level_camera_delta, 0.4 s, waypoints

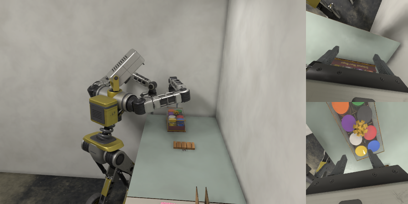R 166 749 1915, 1 100 0, 98 -1 -19, 64. L 7 805 1958, 0 100 0, 1 0 100, 104. Base. Camera 938, 1 35 94, 100 -2 0

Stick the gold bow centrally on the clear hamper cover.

done
